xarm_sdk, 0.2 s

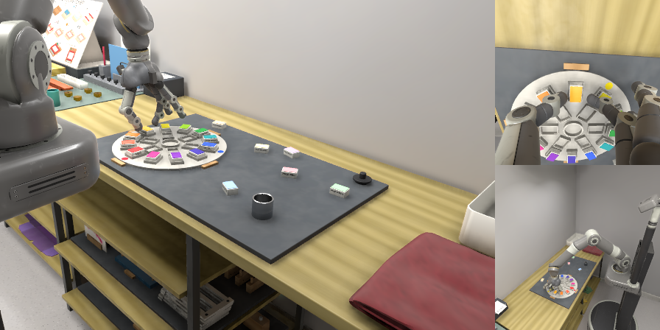R 573 322 60, 6 -4 -100, 100 -7 6, 35, tips 0 -31 175, 30 102 173, 0 27 178, -30 106 171. Base. Camera -212 -668 492, 72 56 -41, 63 -77 4
arm.set_servo_cartesian([572.7, 322.1, 59.8, 176.6, 2.3, 86.1])
arm.set_gripper_position(194)
arm.move_thumb(0.0, -30.7, 175.3)
arm.move_index(30.3, 101.9, 172.5)
arm.move_middle(0.0, 27.4, 177.6)
arm.move_ring(-30.3, 106.1, 171.2)
base.move(0.0, 0.0, 0.0)

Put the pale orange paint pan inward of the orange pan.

arm.set_servo_cartesian([589.2, 315.4, 77.6, 176.4, 2.7, 88.1])
arm.set_gripper_position(214)
arm.move_thumb(0.0, -32.2, 175.2)
arm.move_index(30.3, 117.9, 162.5)
arm.move_middle(0.0, 30.0, 177.5)
arm.move_ring(-30.3, 122.1, 159.2)
base.move(0.1, 0.0, 0.0)
